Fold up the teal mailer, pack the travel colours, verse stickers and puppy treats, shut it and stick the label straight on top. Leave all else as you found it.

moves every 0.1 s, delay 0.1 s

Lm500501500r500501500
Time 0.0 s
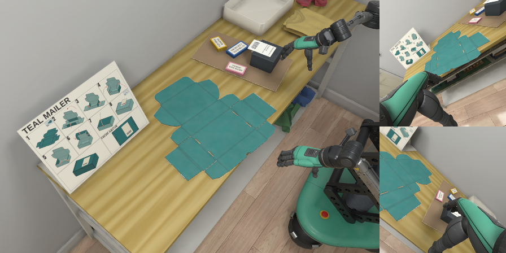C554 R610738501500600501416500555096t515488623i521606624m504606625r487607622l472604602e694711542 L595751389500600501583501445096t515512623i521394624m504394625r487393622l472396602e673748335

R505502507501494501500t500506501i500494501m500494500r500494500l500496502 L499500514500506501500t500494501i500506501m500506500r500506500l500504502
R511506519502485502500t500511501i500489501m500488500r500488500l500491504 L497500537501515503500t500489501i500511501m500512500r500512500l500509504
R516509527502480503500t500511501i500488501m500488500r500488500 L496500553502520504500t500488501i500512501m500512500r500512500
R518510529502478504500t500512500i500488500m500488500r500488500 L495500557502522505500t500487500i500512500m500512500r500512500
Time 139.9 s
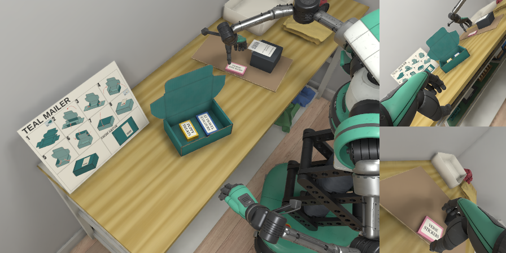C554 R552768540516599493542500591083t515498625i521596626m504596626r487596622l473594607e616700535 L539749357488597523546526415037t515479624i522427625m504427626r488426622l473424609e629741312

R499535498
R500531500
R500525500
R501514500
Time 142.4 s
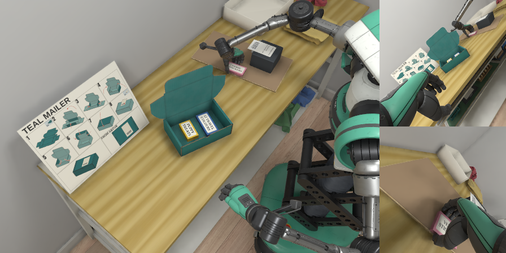C554 R552782540516599495542498591058t516514624i520594625m504579625r487579621l472579609e613706533 L539749357488596523546526415037t515479624i522427625m504427626r488426622l473424609e629741312

hold
R500501498t499508499l500499500
R500480498
R500455497497499500500
R503440494498495501500t498510499i500495500m500491498l500498500e511468510
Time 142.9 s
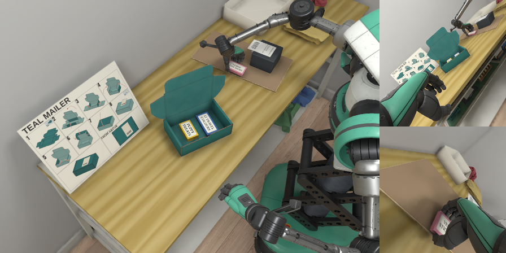C554 R552773539516599493542500591052t516514624i521582626m504579626r487578621l472578609e615703535 L539749357488597523546526415037t515479624i522427625m504427626r488426622l473424609e629742312

R508443486499490501500t498511499i500496500m500490498e513458508
R515461473499481501500e519461509
R520480461498473502500
R523493456497469502500
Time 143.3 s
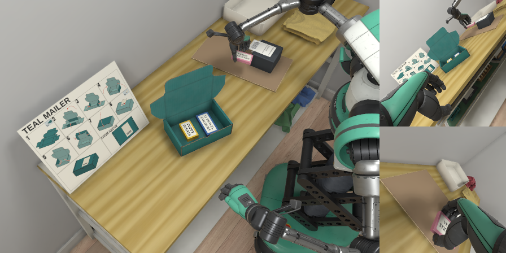C554 R557755529514599496516502599051t516513624i521580626m504578626r487578621l473577609e623688539 L539749357488596523546526415037t515479624i522427625m504427626r488426622l473424609e629742312

R522498456497468502500
R520501456498468502500
R517501457498468502500e511496505
R511501459497469502500e508494503
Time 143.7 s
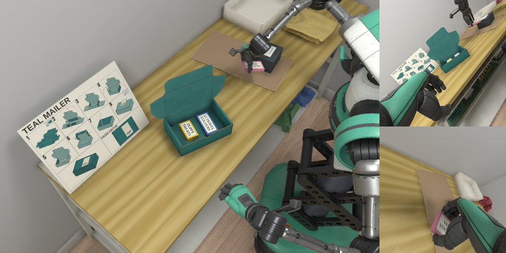C554 R566755510512599500468504595051t515513624i521580626m504578626r487578621l473576609e630687543 L539749357488597523546526415037t515479624i522427625m504427626r488426622l473424609e629742312

R506501461497469503500e505500502
R500501463497468503500e503505502
R496501464497468502500e501505502
R493500465497468503500e500502500
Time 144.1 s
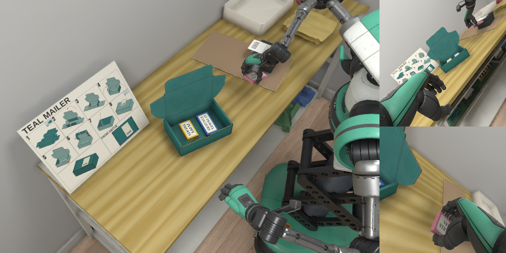C554 R566755494508600502428504569051t515513624i521580626m504578626r487578621l473576609e631687543 L539749357488597523546526415037t515479624i522427625m504427626r488426622l473424609e628742312

R491501466498468503500e498500499
R489501466498469503500e496499498
R487501466498469503500
R481501465498468503500
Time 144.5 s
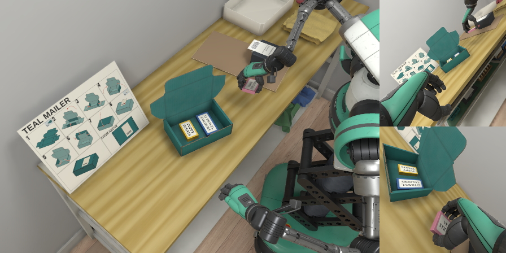C554 R561755478503600502404502528051t515513624i521580626m504578626r487578621l473576609e629687542 L539749357488596523546526415037t515479624i522427625m504427626r488426622l473424609e629741312

R473503465500469502500t499512499m501489498l500499500
R461502466503471502500e470496481
R451503467504474502500e463496473
R446503469505476502500e462499469
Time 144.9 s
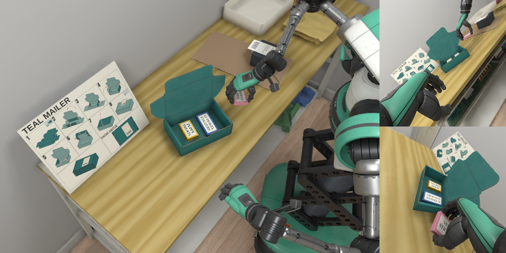C554 R546757463499600507401500484051t515513624i521580626m504578626r487578621l473576609e617687534 L539749357488597523546526415037t515479624i522427625m504427626r488426622l473424609e629742312

R445504471506478503500e464502467
R449511474506480503500e466507465
R457515477505484502500
R474512487503491502500
